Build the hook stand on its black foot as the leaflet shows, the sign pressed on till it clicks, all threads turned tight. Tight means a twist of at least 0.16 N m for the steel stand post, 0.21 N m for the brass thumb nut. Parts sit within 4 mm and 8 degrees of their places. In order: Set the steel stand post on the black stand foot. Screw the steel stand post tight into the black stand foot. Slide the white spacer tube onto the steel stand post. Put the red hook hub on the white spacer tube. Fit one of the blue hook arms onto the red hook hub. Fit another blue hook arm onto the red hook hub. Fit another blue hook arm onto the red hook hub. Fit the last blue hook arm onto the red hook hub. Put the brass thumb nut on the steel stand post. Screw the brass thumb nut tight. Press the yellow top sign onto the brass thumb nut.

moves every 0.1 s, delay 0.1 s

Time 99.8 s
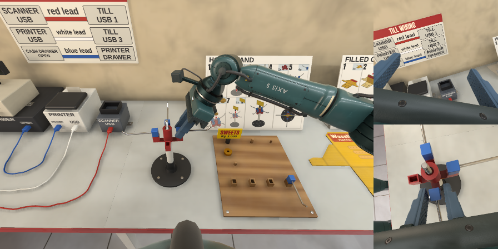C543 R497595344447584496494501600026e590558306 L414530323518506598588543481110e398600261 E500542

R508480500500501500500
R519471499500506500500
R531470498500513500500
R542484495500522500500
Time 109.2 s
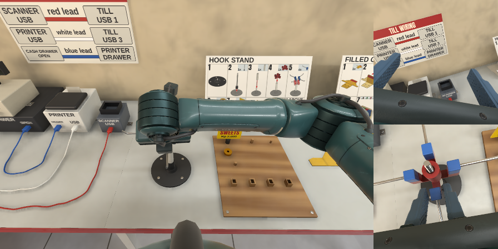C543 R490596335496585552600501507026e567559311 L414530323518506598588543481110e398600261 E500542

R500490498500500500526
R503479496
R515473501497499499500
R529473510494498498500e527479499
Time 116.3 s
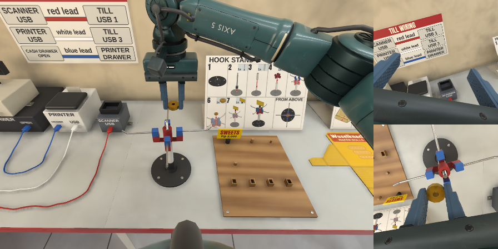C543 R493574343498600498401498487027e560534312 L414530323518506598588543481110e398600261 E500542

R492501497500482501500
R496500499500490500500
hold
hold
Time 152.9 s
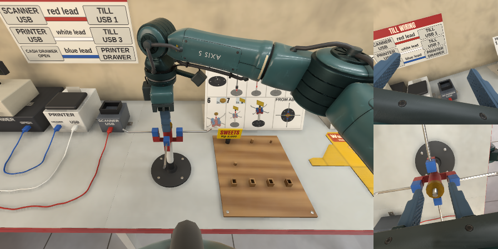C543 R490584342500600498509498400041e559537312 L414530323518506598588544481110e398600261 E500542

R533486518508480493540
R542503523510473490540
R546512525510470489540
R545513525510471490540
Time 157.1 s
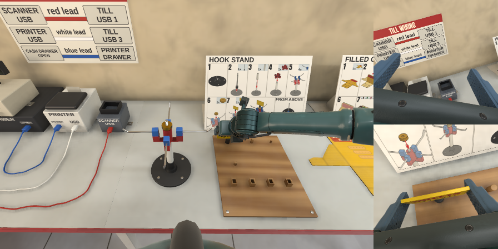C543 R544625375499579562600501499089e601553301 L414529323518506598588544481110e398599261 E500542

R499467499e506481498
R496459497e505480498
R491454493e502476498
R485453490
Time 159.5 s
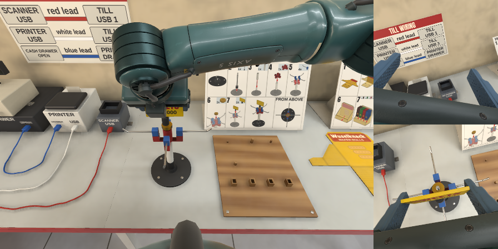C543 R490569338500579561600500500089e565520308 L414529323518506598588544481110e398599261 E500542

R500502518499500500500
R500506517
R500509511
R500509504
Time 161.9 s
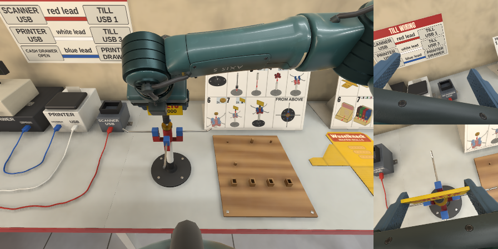C543 R489574345500580560600500500089e565524309 L414529323518506598588544481110e398599261 E500542

R500508500
R500510500
R500512500
R500515500
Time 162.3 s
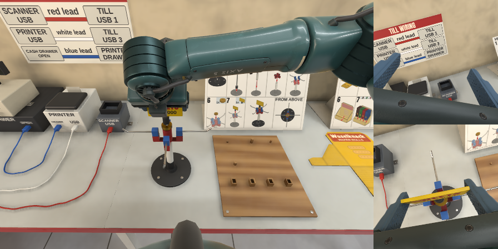C543 R489575345500579562600501500089e564525310 L414529323518506598588544481110e398600261 E500542

hold
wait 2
R499510500
R499506500
R499502500
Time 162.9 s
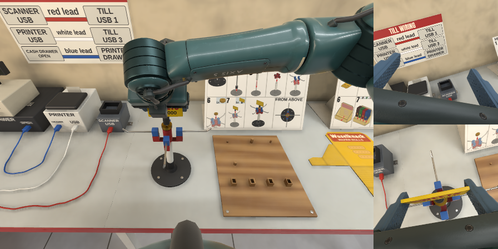C543 R489575345500579562600501500089e565525310 L414529323518506598588544481110e398600261 E500542

R499499500
R499498500
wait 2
R499499500
R499501500499500499517
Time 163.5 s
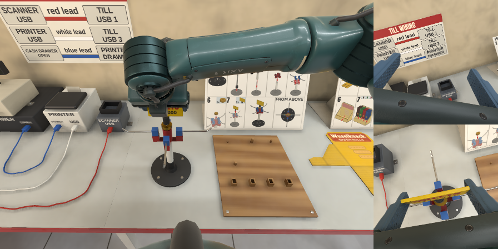C543 R490575345499579561600501500089e565525309 L414529323518506598588544481110e397599261 E500542

hold
hold
R500500500500500499500
hold
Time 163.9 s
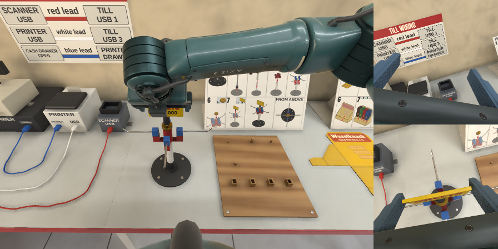C543 R489575345500580561600501500106e565525310 L414529323518506598588543481110e398599261 E500542

hold
hold
R500494495500500500504
R501486489
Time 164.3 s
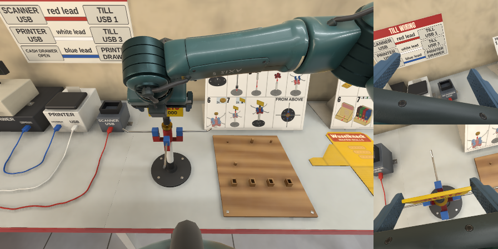C543 R489574344500579561600500500110e564524309 L414529323518506598588543481110e398599261 E500542

R502476482e503483495
R506471478500499500500e507480493
R519473479499495500500
R533481483498492499500
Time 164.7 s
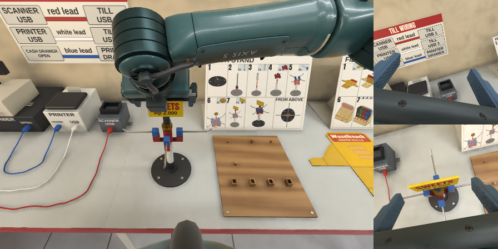C543 R491564336499579561600500502110e566519308 L414530323518506598588543481110e398600261 E500542

R542490489498491499500
R545496492498490500500
R547499494498489500500
R547499495498489499500
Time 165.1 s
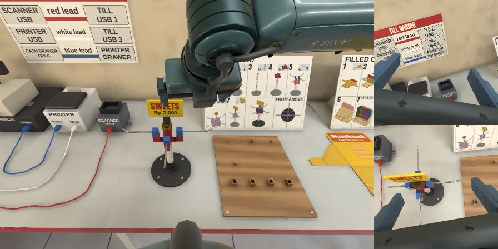C543 R512560331489581558598500518110e594520300 L414530323518506598588543481110e398600261 E500542

R543499495498490499500
R538499495498491499500
R529499496499493500500
R520500498499496500500
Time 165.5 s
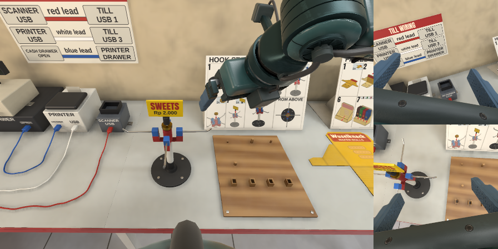C543 R529559329481582554595500532110e613525289 L414529323518506598588544481110e398600261 E500542

R509500500
R503500500
R500500500500500499500
hold
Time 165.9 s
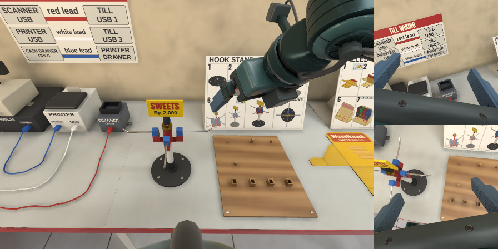C543 R531559329481582554594500533110e615526287 L414530323518506598588543481110e398599261 E500542

R500500500500500500500
hold
hold
hold
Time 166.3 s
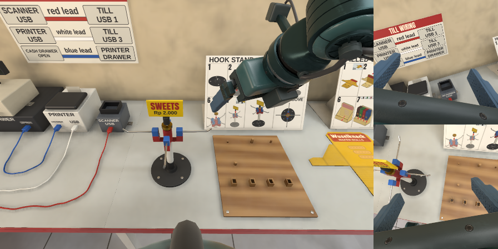C543 R531559329481582554594500533110e615526287 L414529323518506598588544481110e398599261 E500542

hold
hold
hold
hold
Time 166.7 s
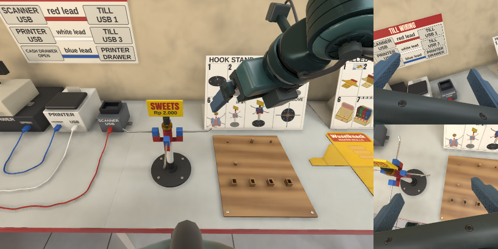C543 R531559329481582554594500533110e615526287 L414530323518506598588544481110e398599261 E500542

done
